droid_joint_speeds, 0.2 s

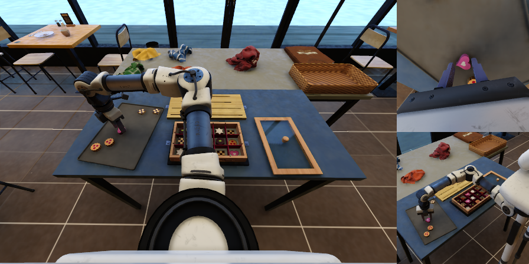R joints 4 101 -96 90 -79 84 119, 664 361 16, 0 0 -100, -56 -83 0, 40. Torso joints 591. Base. Head 0 52. Camera 246 0 510, 62 0 -78, 0 -100 0

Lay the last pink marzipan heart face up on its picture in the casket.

[-0.01, -0.02, -0.02, -0.02, -0.02, -0.02, -0.01, 0.64, 0.000, 0.000, 0.000, 0.00, 0.00, 0.00]
